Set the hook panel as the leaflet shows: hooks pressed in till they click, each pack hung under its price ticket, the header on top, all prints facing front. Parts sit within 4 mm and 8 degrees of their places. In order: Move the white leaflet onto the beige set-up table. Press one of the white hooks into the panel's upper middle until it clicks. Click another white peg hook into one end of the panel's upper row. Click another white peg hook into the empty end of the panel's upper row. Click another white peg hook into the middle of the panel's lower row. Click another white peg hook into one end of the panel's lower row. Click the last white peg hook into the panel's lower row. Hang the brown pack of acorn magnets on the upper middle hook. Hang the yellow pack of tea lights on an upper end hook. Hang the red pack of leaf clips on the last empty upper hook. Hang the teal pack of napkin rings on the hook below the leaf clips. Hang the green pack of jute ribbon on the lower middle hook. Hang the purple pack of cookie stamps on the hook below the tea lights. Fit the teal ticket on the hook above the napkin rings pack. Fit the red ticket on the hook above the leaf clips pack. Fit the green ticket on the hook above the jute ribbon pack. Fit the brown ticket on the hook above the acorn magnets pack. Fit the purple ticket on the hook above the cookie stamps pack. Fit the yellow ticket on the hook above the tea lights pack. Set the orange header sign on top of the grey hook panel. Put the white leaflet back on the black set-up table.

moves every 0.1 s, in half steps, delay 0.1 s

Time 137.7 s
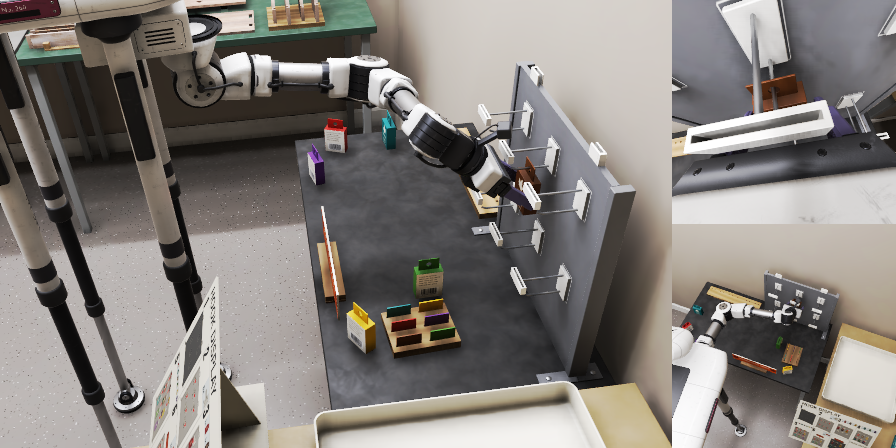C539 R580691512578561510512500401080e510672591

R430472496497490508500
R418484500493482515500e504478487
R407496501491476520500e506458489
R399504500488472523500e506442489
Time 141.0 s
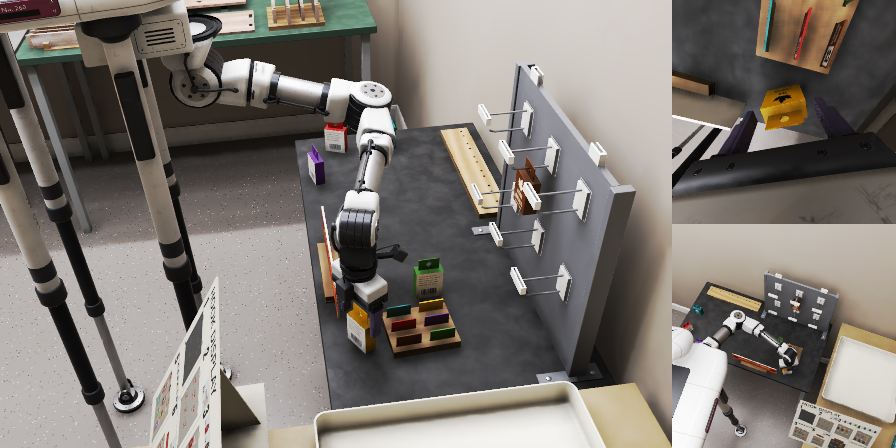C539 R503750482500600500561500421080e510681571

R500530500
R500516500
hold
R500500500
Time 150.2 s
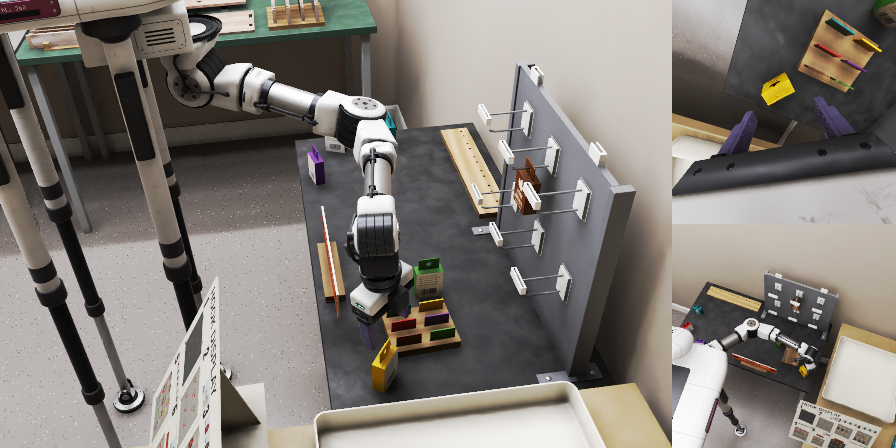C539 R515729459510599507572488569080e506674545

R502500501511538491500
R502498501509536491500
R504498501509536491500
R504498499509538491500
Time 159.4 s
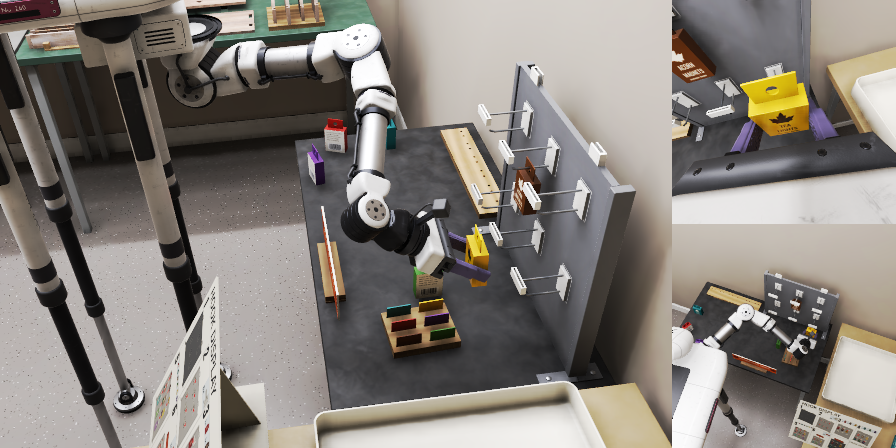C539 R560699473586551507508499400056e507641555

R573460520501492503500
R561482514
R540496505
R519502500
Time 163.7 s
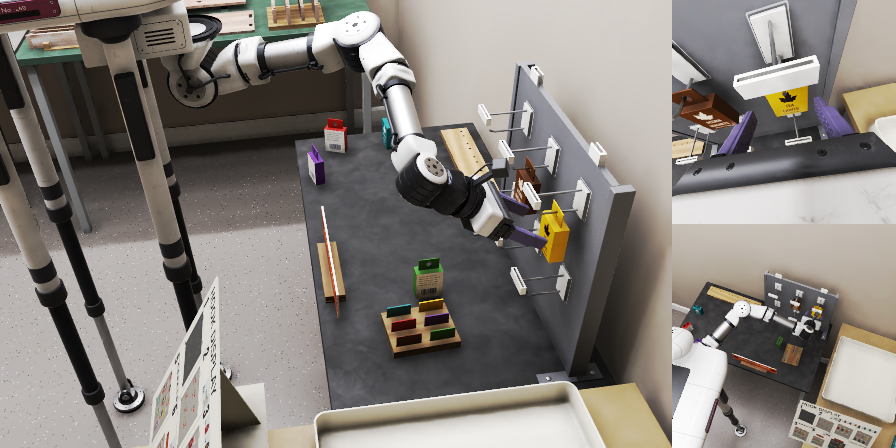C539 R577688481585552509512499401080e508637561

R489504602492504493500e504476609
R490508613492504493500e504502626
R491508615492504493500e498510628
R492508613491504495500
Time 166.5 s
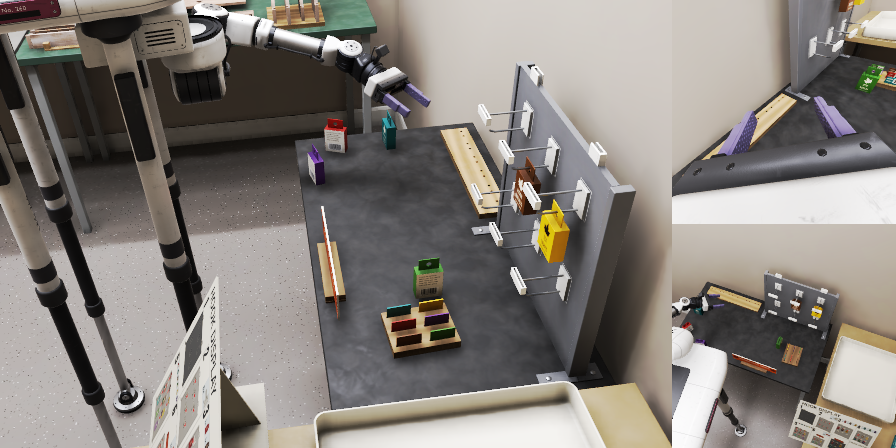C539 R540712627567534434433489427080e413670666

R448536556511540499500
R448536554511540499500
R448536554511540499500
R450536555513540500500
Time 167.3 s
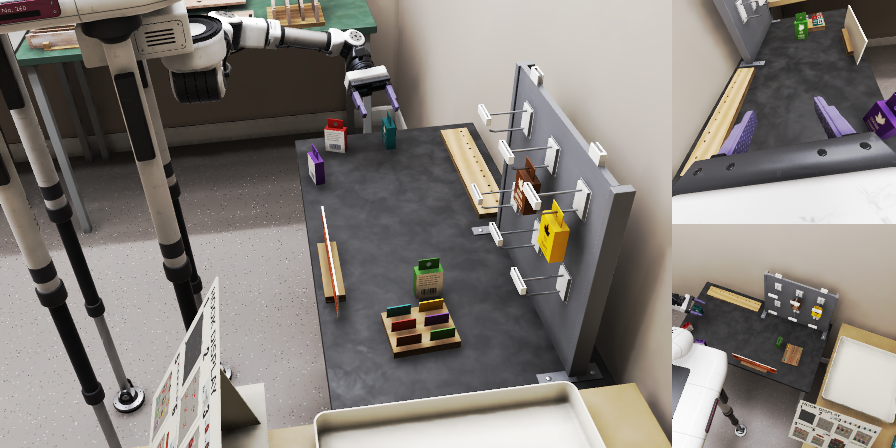C539 R518727651526546415404499471080e423674666

R449534559513540500500
R449536559513540498500
R451536559513540498500
R450538561513540498500
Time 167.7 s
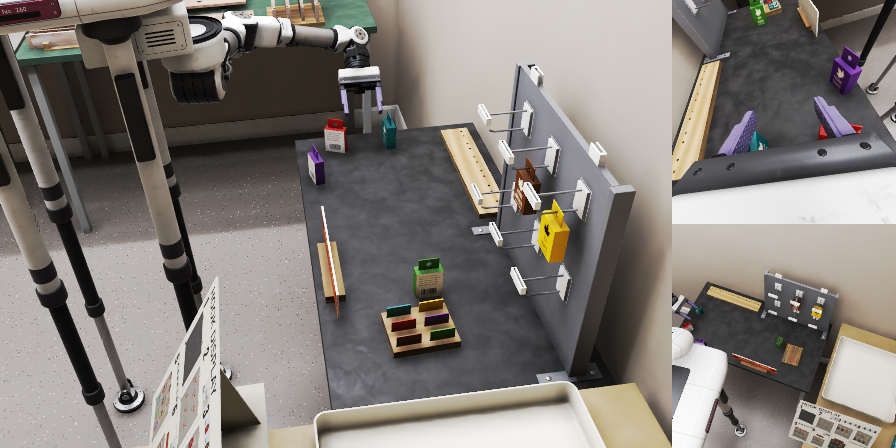C539 R506734663503553415400502497080e433675665

R452536562513540500500
R453534558513538500500
R458534545511534499500
R465536522509526499500e522498492
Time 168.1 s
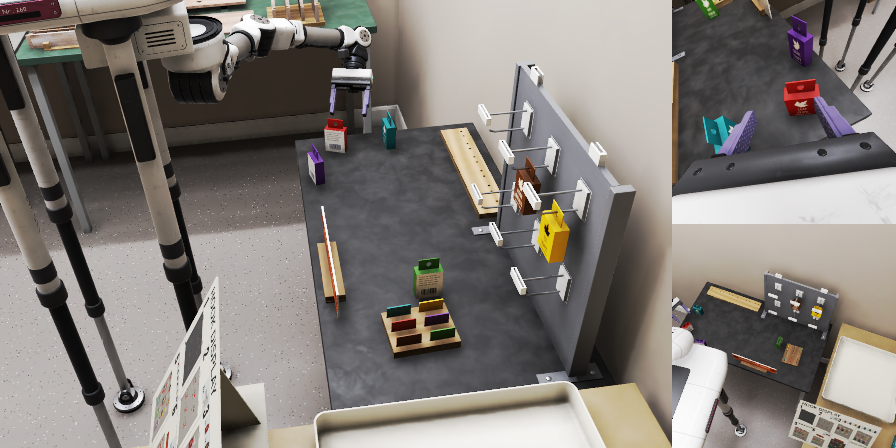C539 R496742674483560422403501522080e443677663

R475534500507518498500e500496500
R485528487
R492520485
R497510491
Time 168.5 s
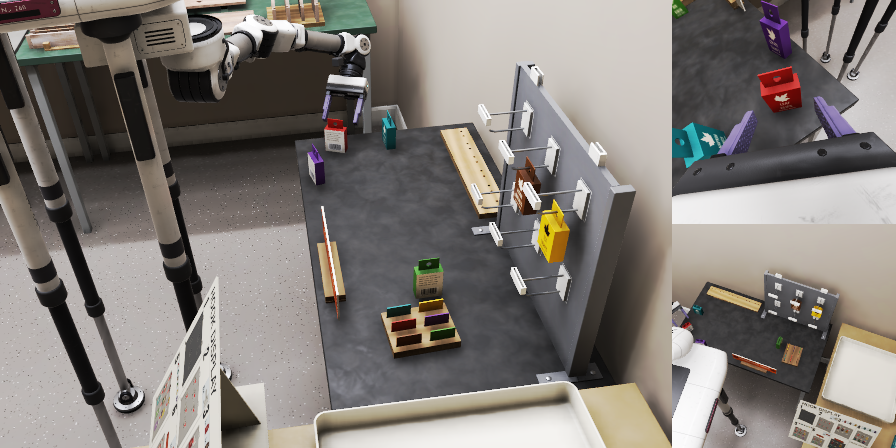C539 R492748673477562425405501530080e442677663

hold
hold
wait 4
R502500501
hold
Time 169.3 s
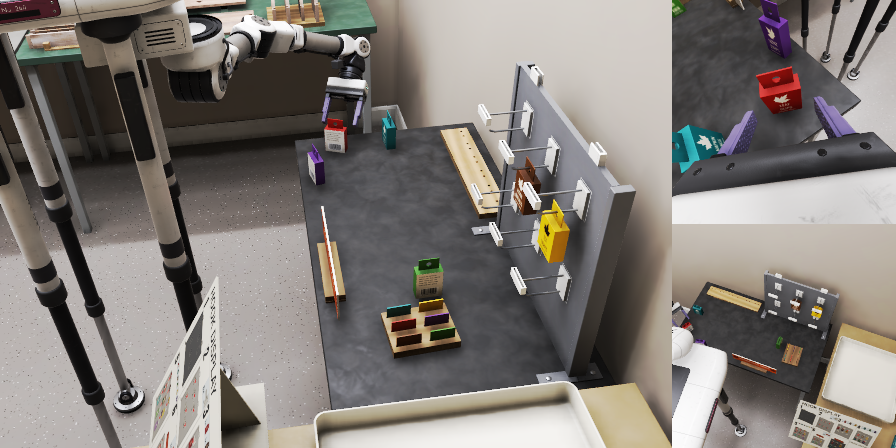C539 R492748673477562425405501530080e442677663

hold
hold
R499506491
R497514482
R492522474
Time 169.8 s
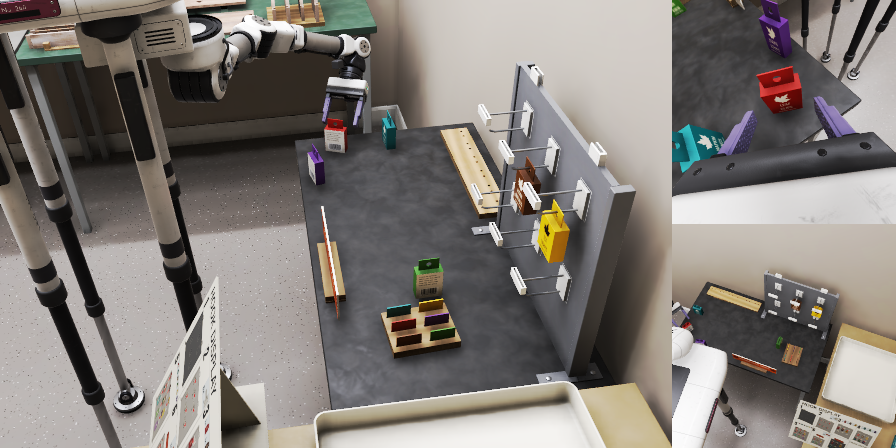C539 R492749672477562425405501530080e441678663

R491526470
R489528465498500499500
R491528463
R491524470
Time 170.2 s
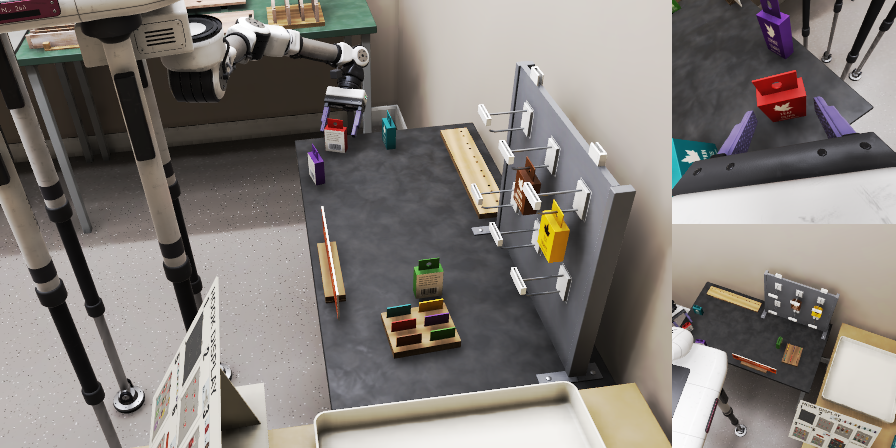C539 R490754665477562425405501530080e436680663

R493518477
R496510488
hold
R500500500
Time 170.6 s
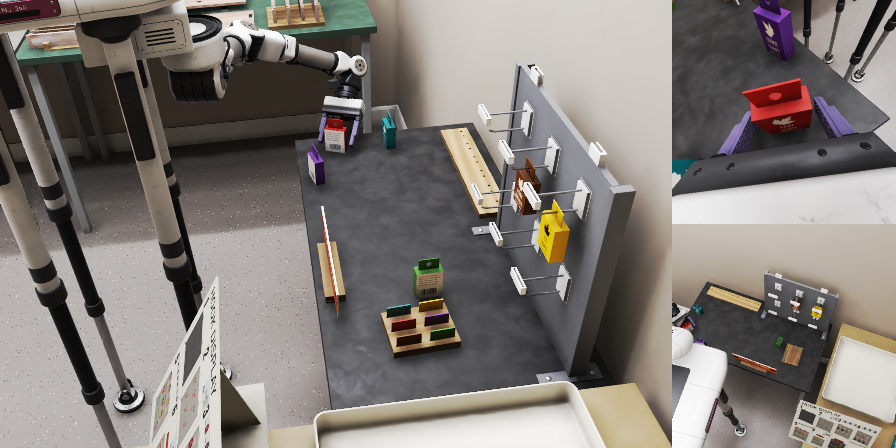C539 R489757661477562425405501530080e434681664

R500500500500500500496
hold
hold
hold
R500500500500500500496
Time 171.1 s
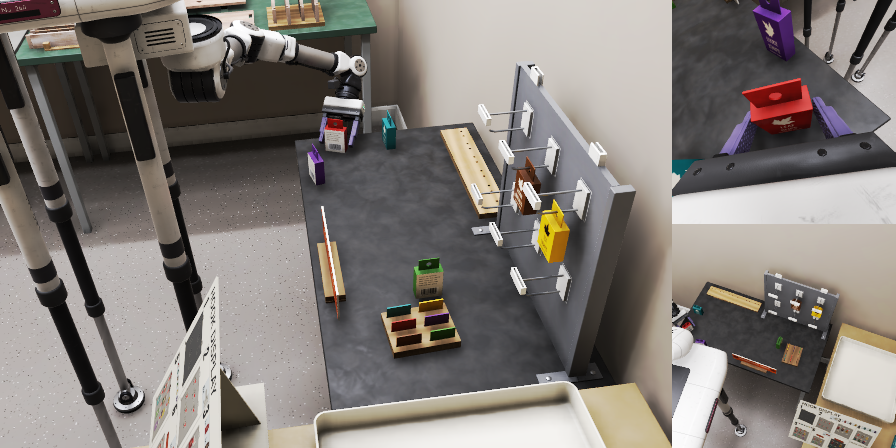C539 R489757661477562425405501530076e434681664

hold
R500500500500500500496
hold
R500500500500500500496
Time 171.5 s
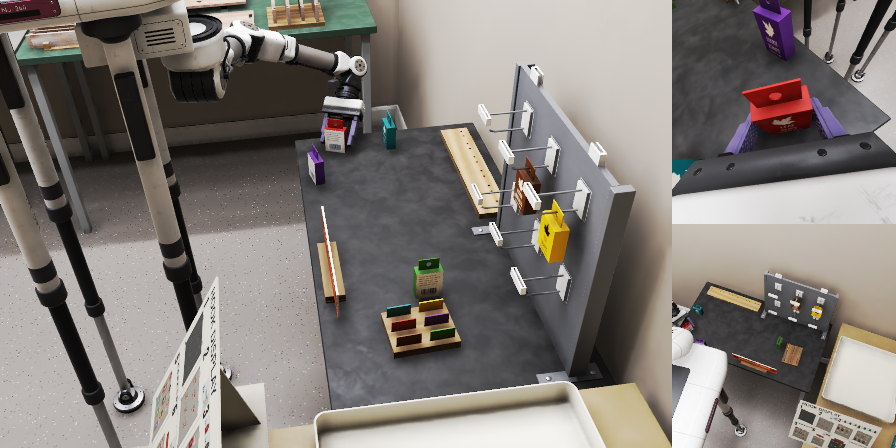C539 R489757661477562425405501530068e434681664

hold
R500500500500500500496
hold
R500500500500500500496
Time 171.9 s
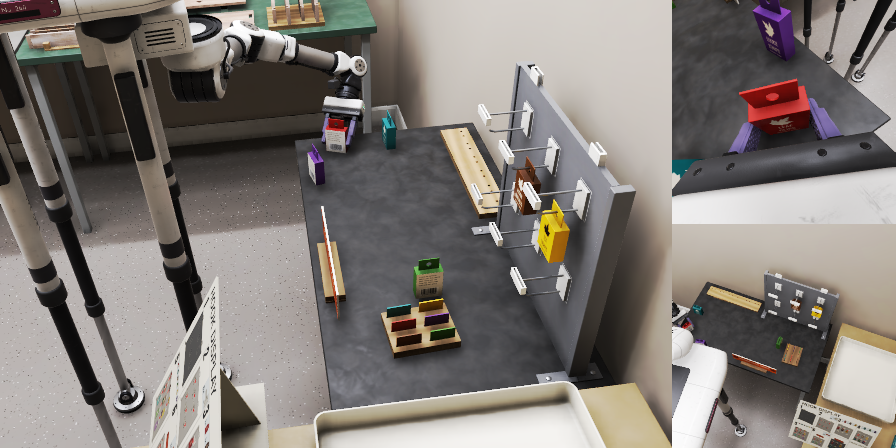C539 R489757661477562425405501530060e434681664

hold
R500500500500500500496
hold
R500494500500500500496
R500482500
R501466496501500503505
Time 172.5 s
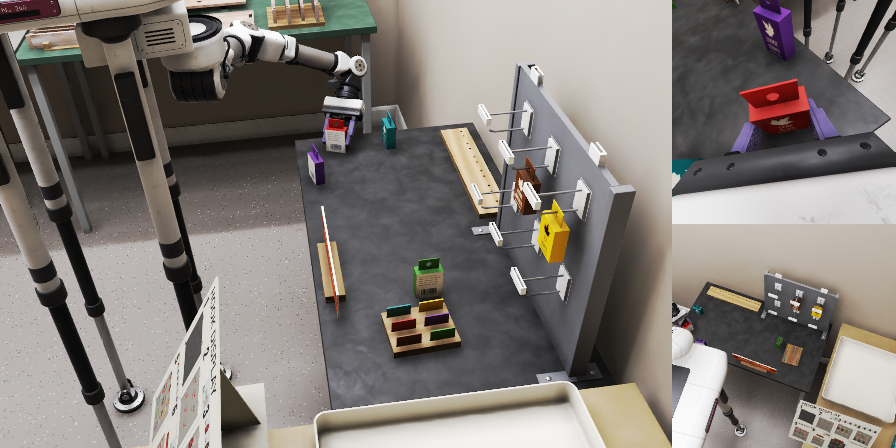C539 R489756661477562425405501530057e433680664

R503454491501498503500
R513448473504490508500
R525446449506482515500
R535444427508478520500
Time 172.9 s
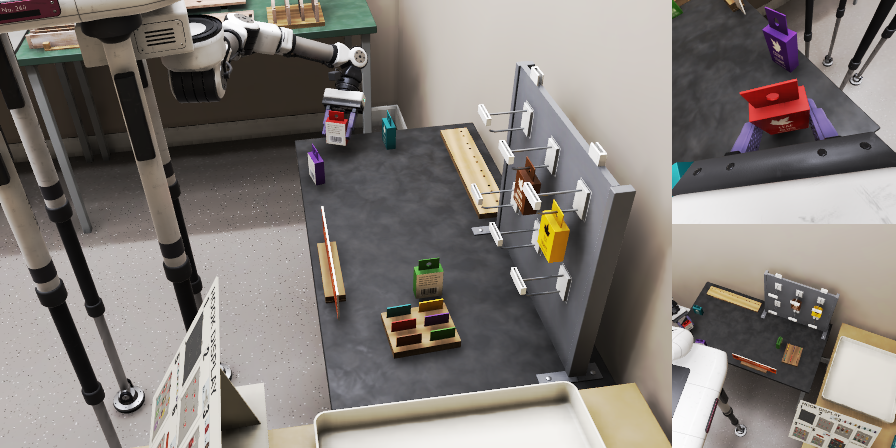C539 R491747658478563425403497526056e429673665

R538442418509474522500e494444506
R541440415511472525500e501442504
R544438413511470525500e507442504
R542440411509470524500
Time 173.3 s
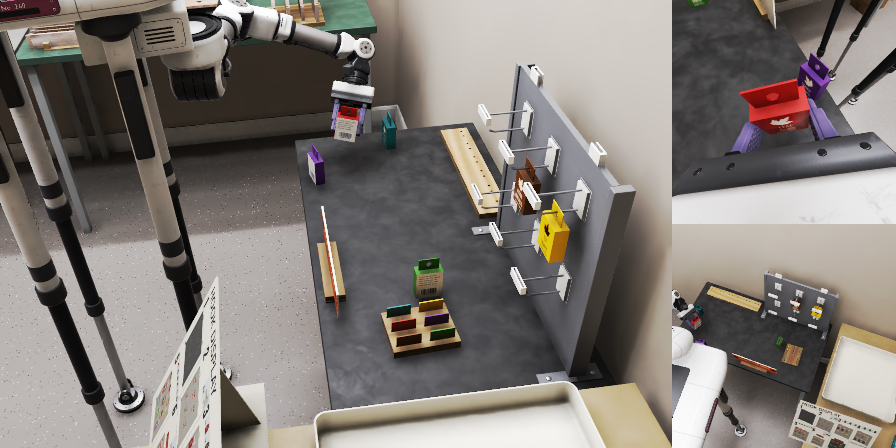C539 R499736641481565426402480508056e429662666

R544436413509470522500
R544438413511470523500
R544440413512468521500
R543442415513468519500e525428487
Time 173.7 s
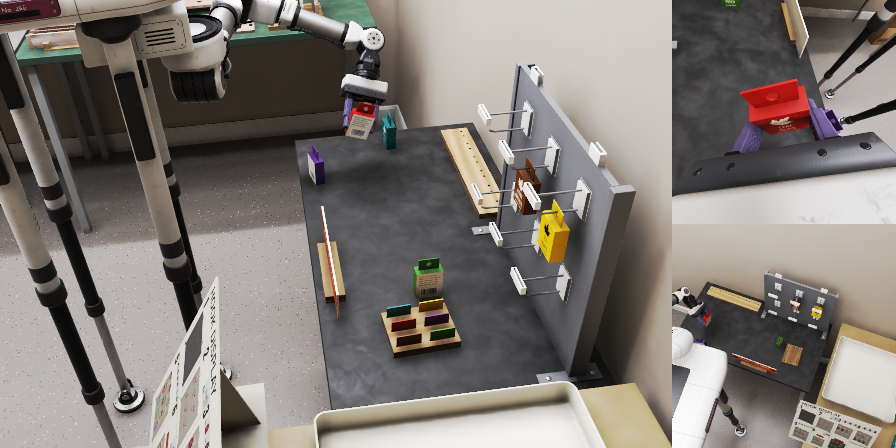C539 R508723623485568428408465485056e432650665

R542442419513466517500
R543444422516466516500
R542448423516466514500
R541452427518466510500e521444480
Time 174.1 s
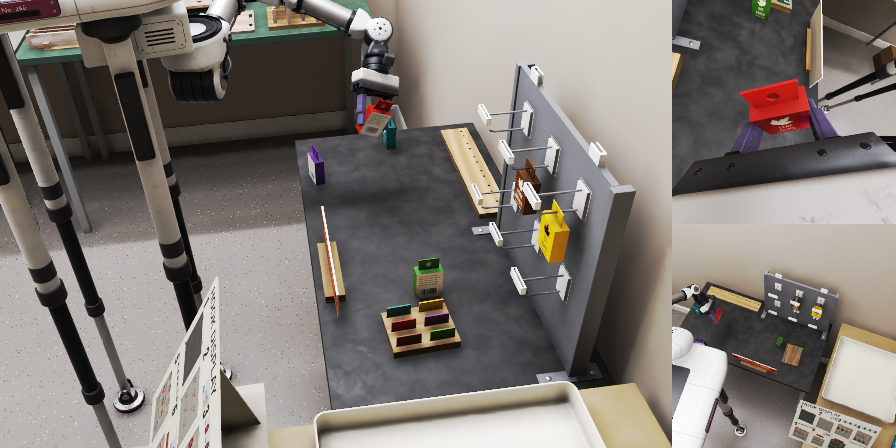C539 R516712607493574433419457461056e438635661

R539454433517464506500e514462484
R537458439518466502500e511470487
R535464446521466501500e514466484
R532470456523468495500e513462481
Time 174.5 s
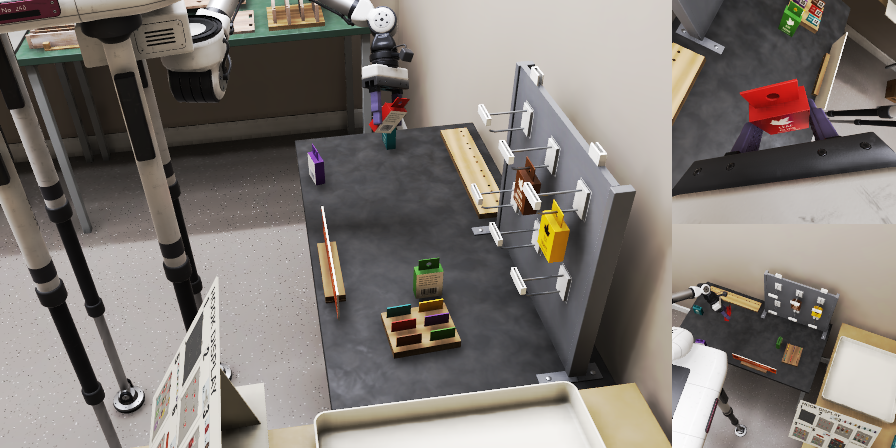C539 R524703593505582443433460438056e441627658

R528476465524470491500e509460480
R525482475525472487500e508458477
R521488480526472485500e508458477
R521492482525474483500e508456475
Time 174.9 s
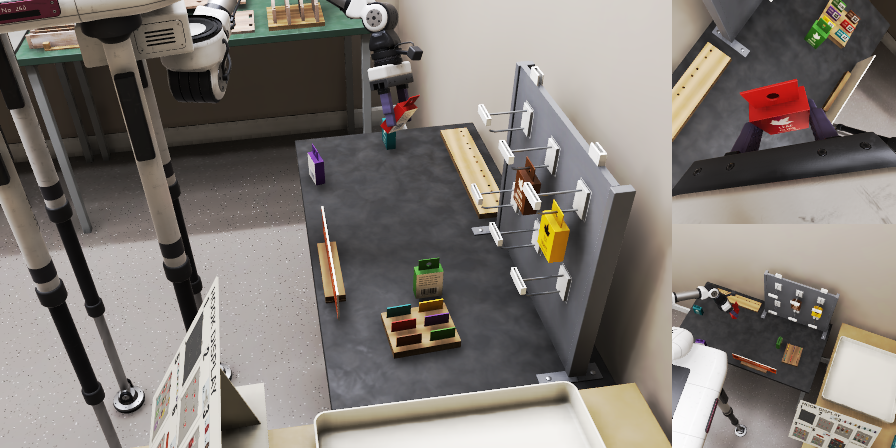C539 R530699587521589460446477419056e443618653

R521492480523474480500e516458470
R526492473521472480500e528462467
R530492466518470478500e539476471
R534492454515470475500e554494476
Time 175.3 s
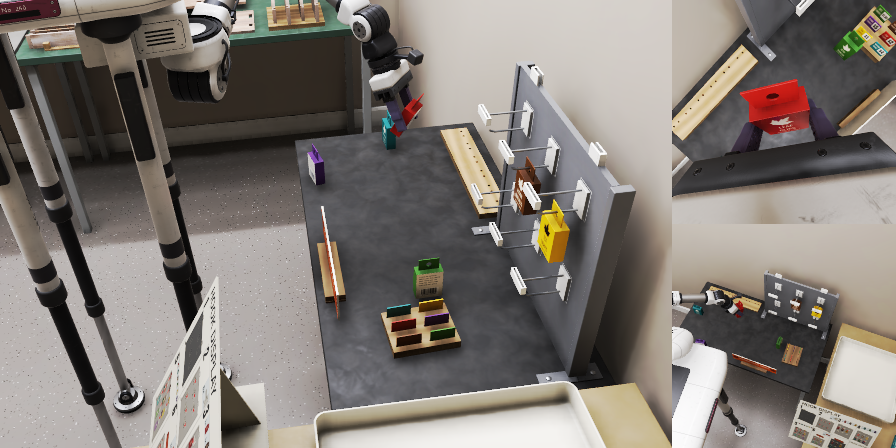C539 R534697582539590480461497408056e449611647

R537492447511470474500e568516478
R542490438507470473500e584538482
R544490430503470473500e600558478
R547490421499472472500e613578472
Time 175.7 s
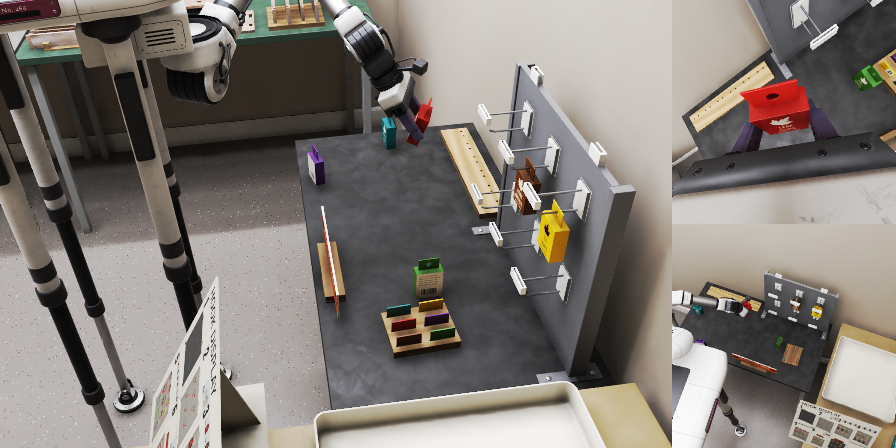C539 R542695570556582496481508402056e465618643

R549492415496472469500e618598463
R551494411493474470500e613594447
R549494411491476472500e601566426
R551496424489480475500e578536423
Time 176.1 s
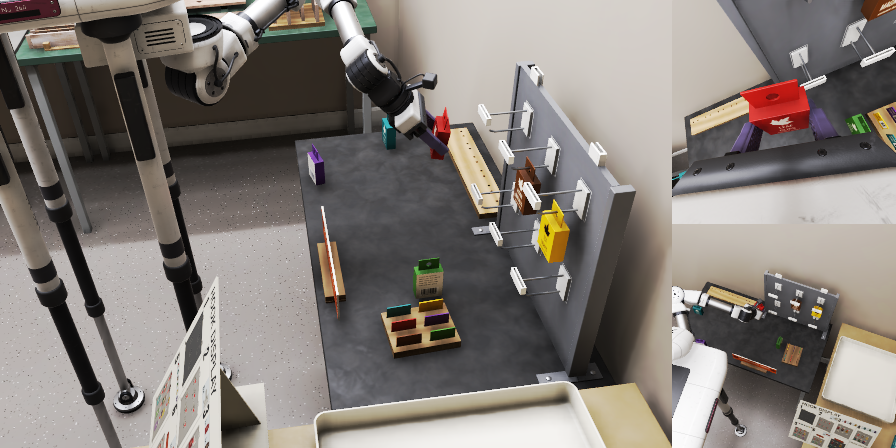C539 R552694553571570505501506400056e488635633

R554500444492486480500
R554506470496492488500
R544506487497496495500
R528504499499498497500
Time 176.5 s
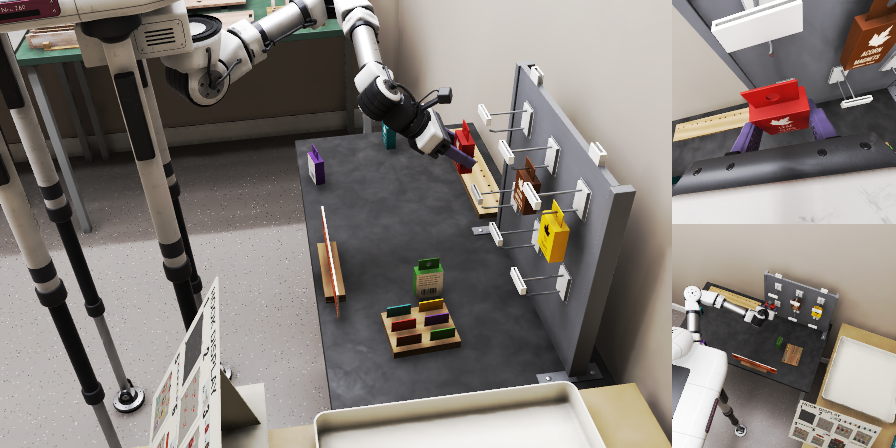C539 R563694543578561509511500401056e496639623

R512502502
hold
hold
hold
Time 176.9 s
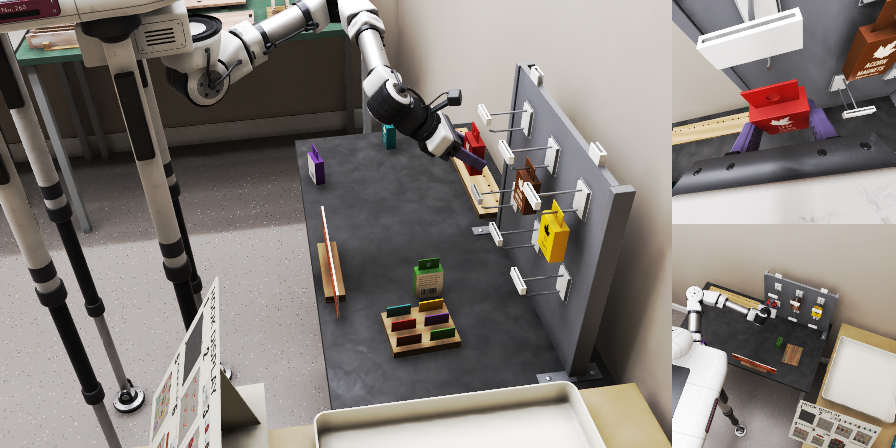C539 R565695543579561509512500401056e496639623

hold
R510498501
R520498503503500499500
R528500503
R532500504
R532500504
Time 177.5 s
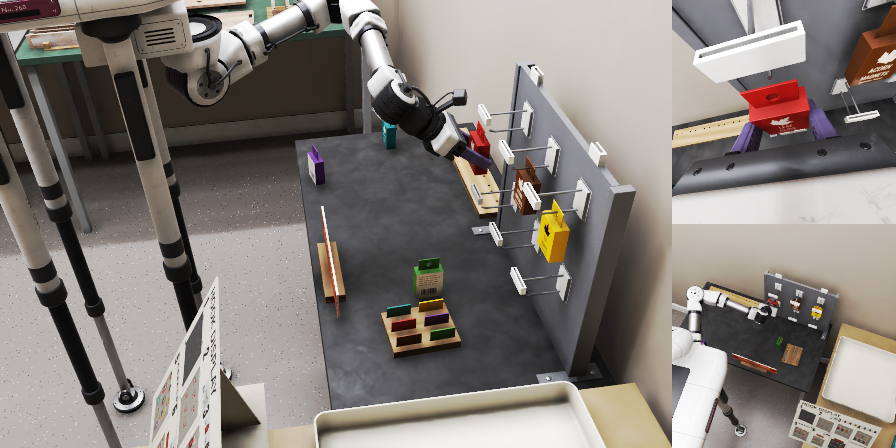C539 R569694544579561510512501401056e497640622

R528502503
R527504503
R527504503
R528502503
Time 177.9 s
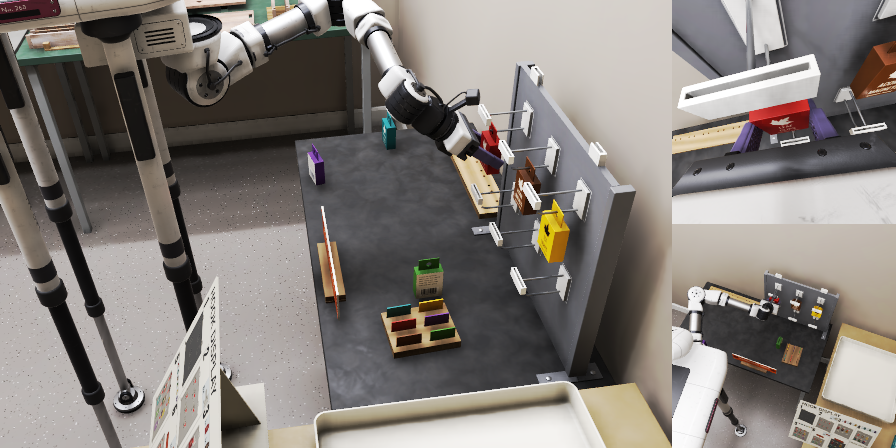C539 R575695544579561510512501401056e498641621

R528500503e505500491
R524502504e501496496
R518502502
hold
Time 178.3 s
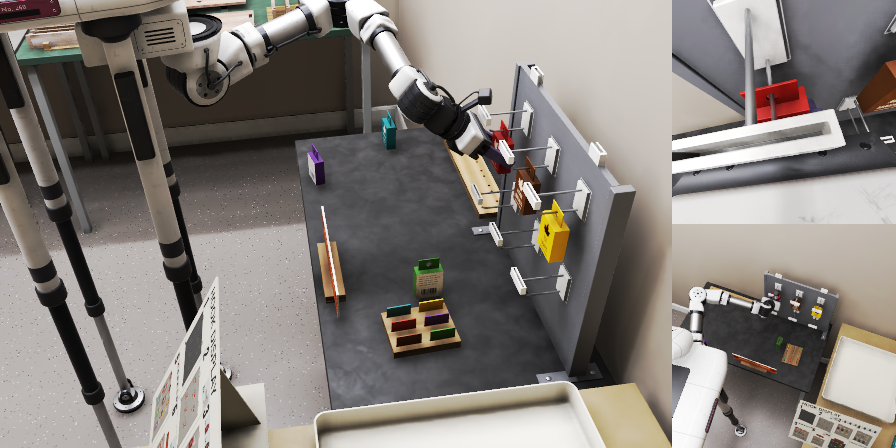C539 R581695545579561510512501401056e499641620

hold
R500500500
hold
hold
R500500500500500500524
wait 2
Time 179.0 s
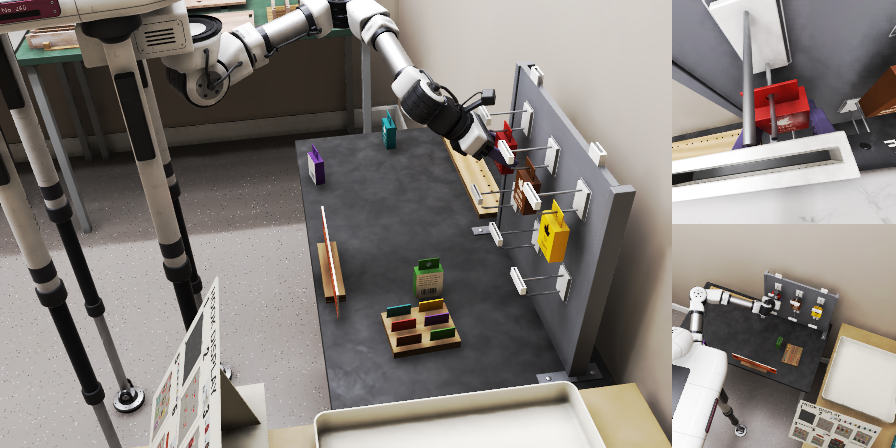C539 R581696545579561510512501401056e499642620

hold
hold
hold
hold
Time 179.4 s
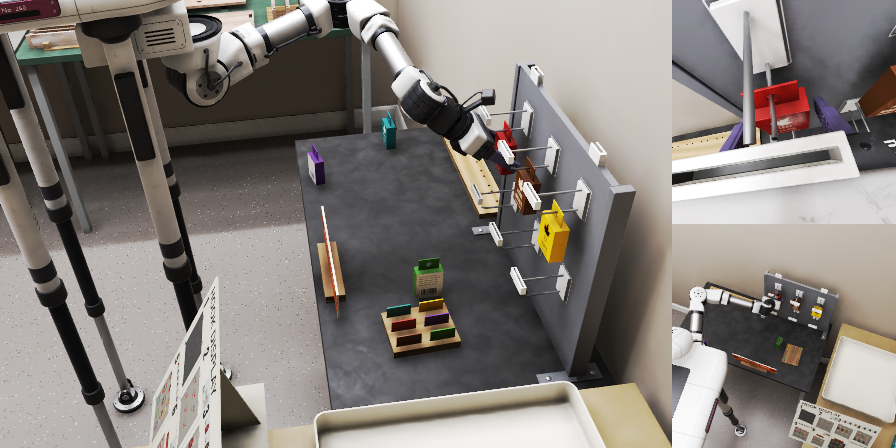C539 R581696545579561510512501401080e499642620

hold
R494496500
R484488499
R470476496
R453464495
R445464501497500503500
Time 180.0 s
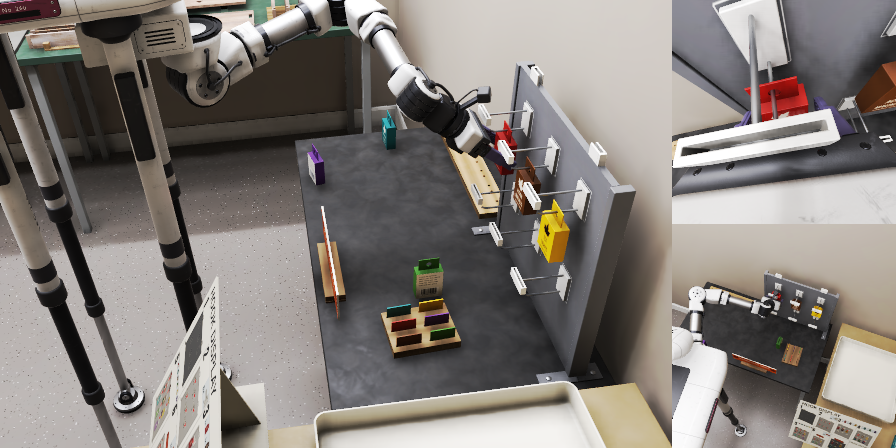C539 R577692545579560510511501401080e497639621

R445474513496502507500
R446494535491506514500
R444514559487510521500
R442526580484512524500
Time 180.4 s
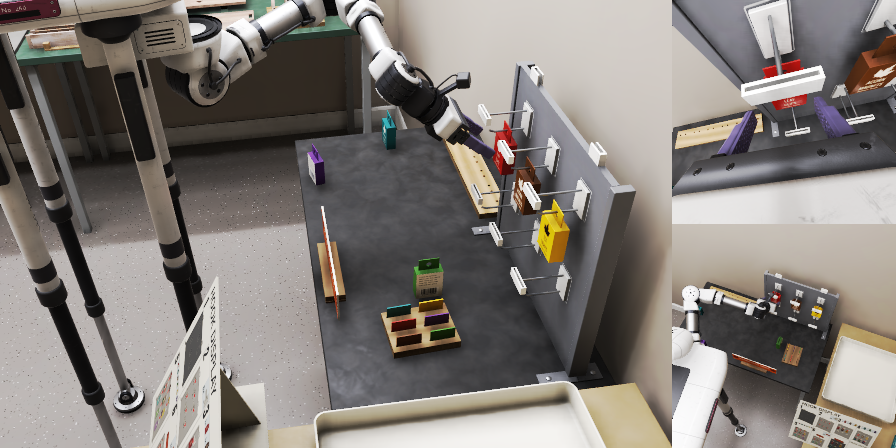C539 R566689549575566505509497400080e489637633

R441530590482512523500e403520601
R441530594484510522500
R446530598487508519500
R451528602491506514500
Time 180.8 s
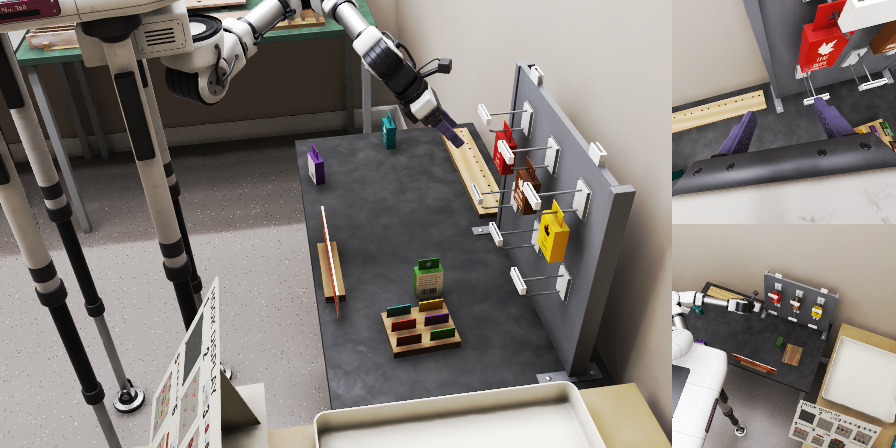C539 R554694567564576492502487401080e468641652

R456528606494504511500
R462526608
R466526609502500501500e395510537
R473524611506498496500
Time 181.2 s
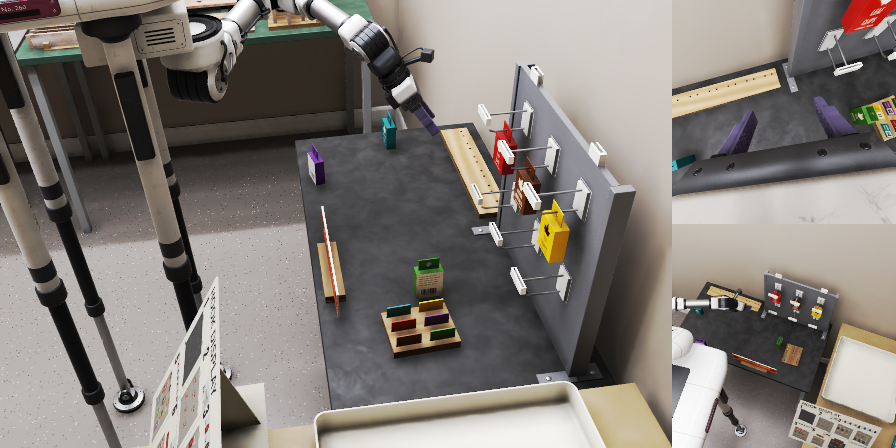C539 R545700588560579487501484401080e446646662

R480522616509496491500
R482524616513494487500
R481528614513492485500
R478534611513492485500
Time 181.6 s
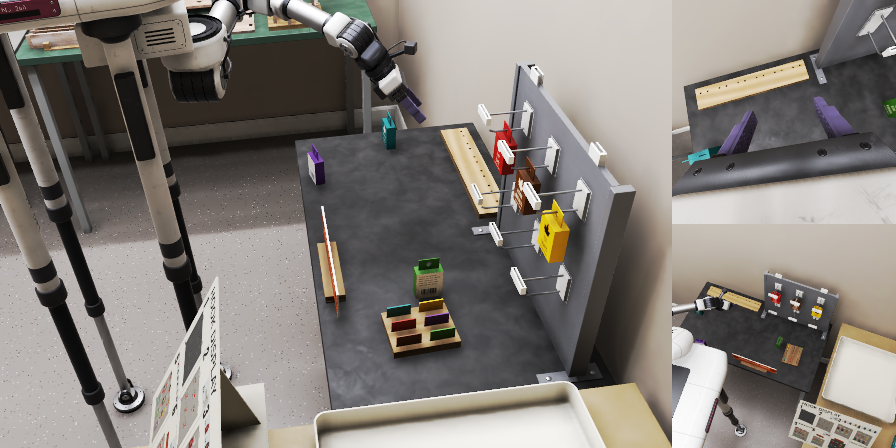C539 R541705612565576495503491400080e426650666

R473540607511492487500e413532503
R466548602511492487500
R461552597508492488500
R457558591506492489500
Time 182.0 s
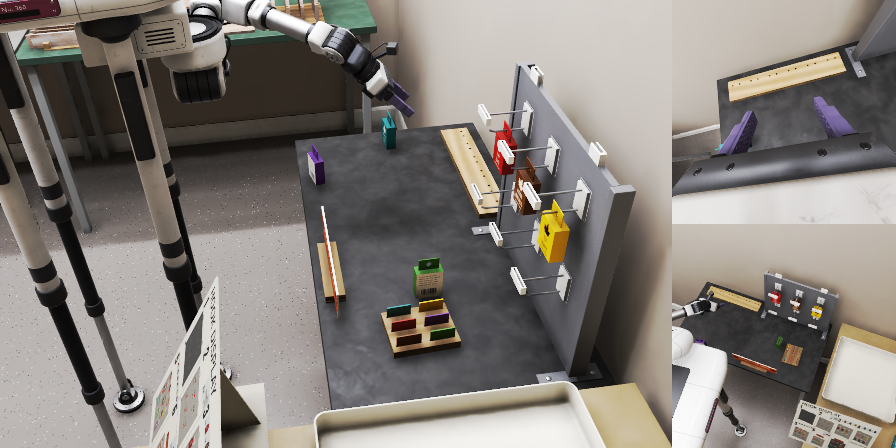C539 R535713633572569504508498400080e408658666

R455562586505494491500e423544483
R449568582504494493500e425544479
R447570577504494493500e428544476
R444572572502492494500e435542474
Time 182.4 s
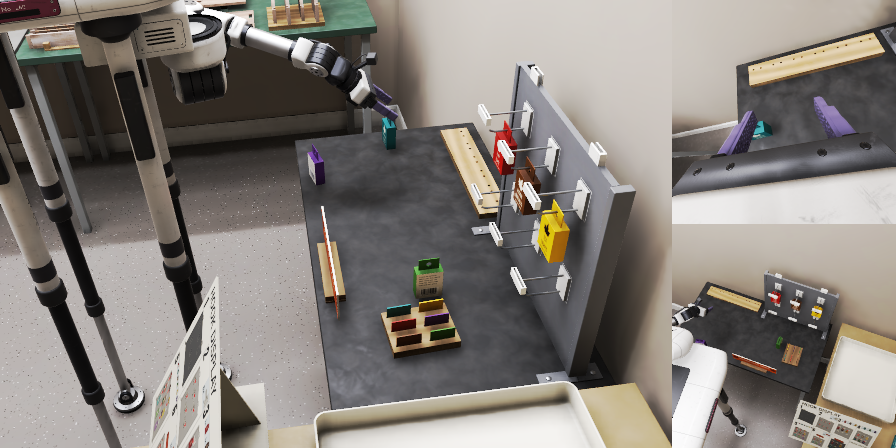C539 R525726651576565510512501401080e393668662

R444572566500494494500e441532474
R457570559499494496500
R480566548
R502554532501498498500
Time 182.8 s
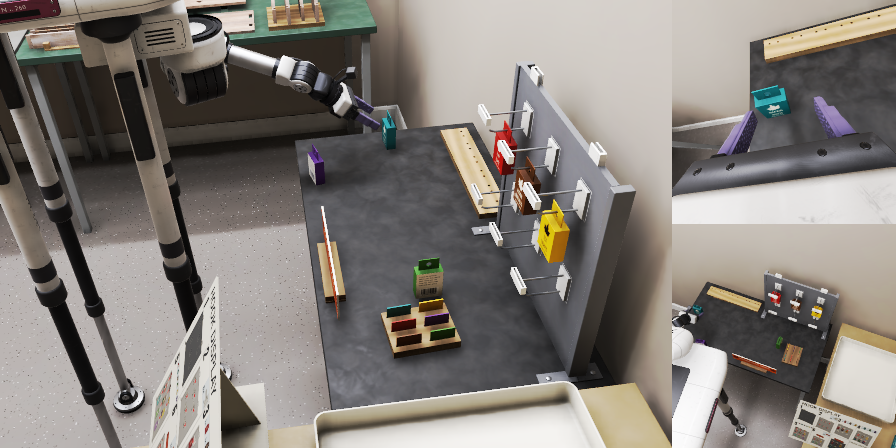C539 R515740664578561513516501401080e385675657

R515538518
R516522508500498500500
hold
R504502501
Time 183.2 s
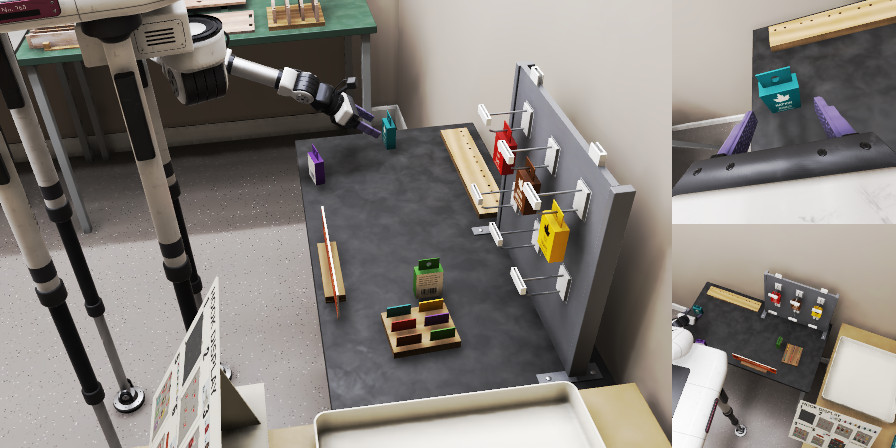C539 R518748667578561514517501401080e388680658

hold
R500500500
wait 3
R508508503
R517514506
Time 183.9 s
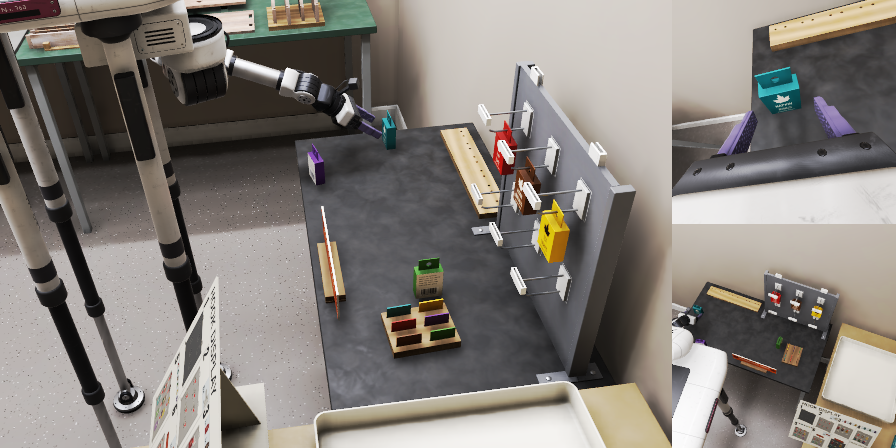C539 R518748667578561514517501402080e388680658

R527522507
R531526508e534520507
R535530508e538526506
R535528508e537526504
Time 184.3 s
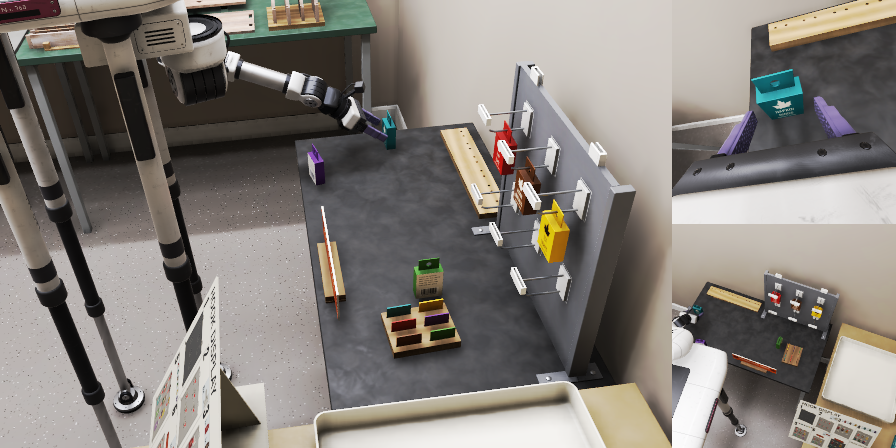C539 R523752669578561514517501402080e395684659

R532524504e531524502
R524516504e525516502
R512510502e513510500
Re504504499
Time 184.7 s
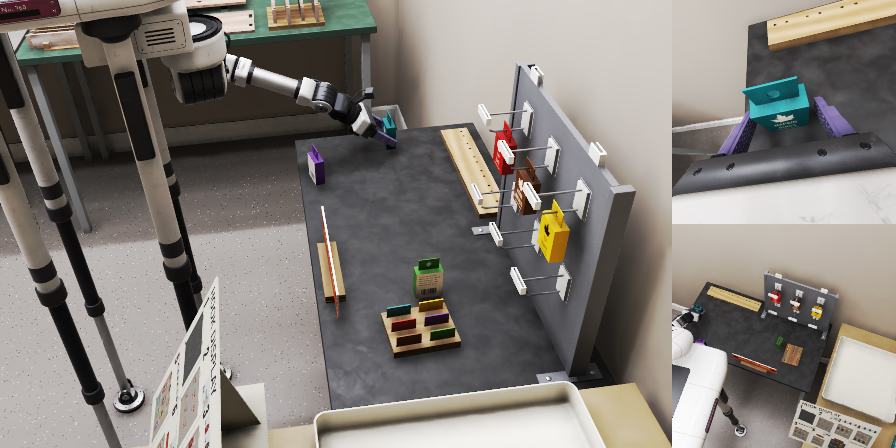C539 R529757670578561514517501402080e400688659

hold
R500500500500500500496
hold
hold
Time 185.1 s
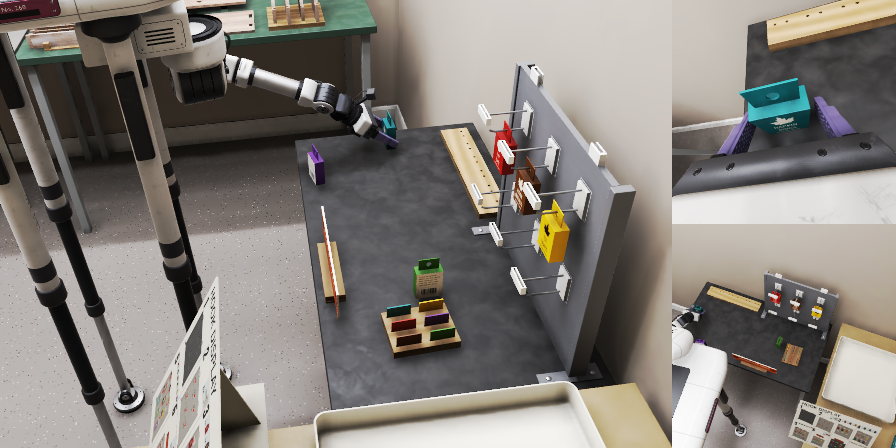C539 R529757670578561514517501402078e400688659

R500500500500500500496
hold
R500500500500500500496
hold
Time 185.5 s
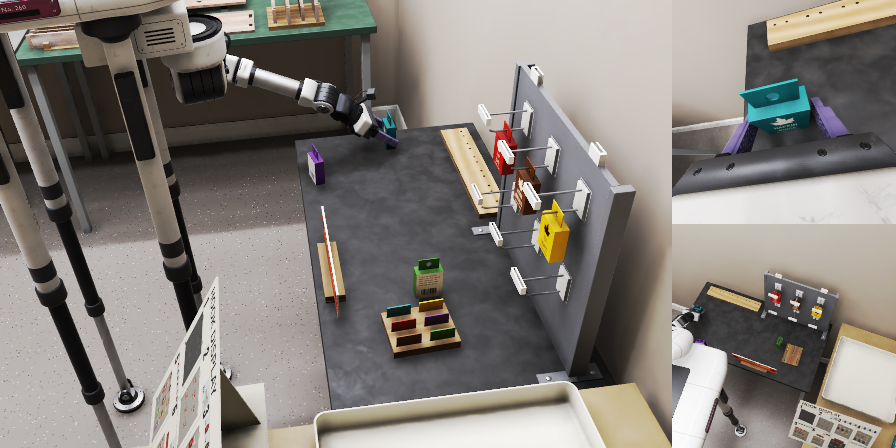C539 R529757670578561514517501402068e400688659

R500500500500500500496
hold
R500500500500500500496
hold
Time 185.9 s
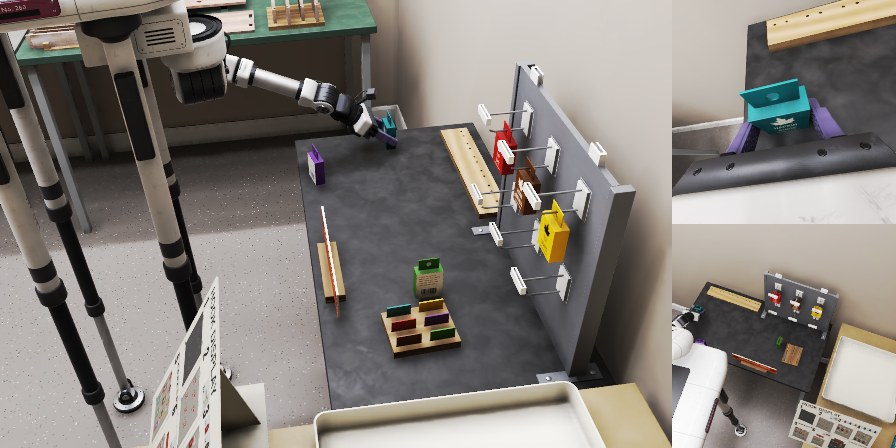C539 R529757670578561514517501402060e400688659

R500500500500500500496
hold
R500500500500500500496
hold
R500500500500500500496
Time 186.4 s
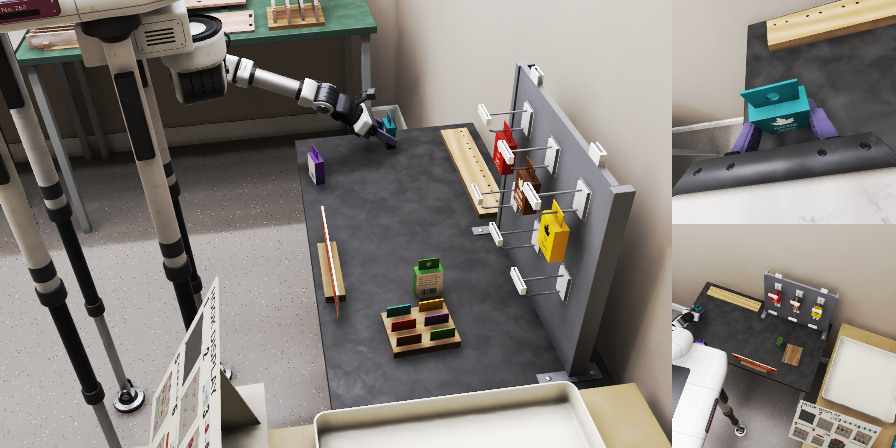C539 R529757670578561514517501402057e400688659

R500498500
R500488500500500500505
R500474500
R500462494e499466510
R500456481497502503500e504452514
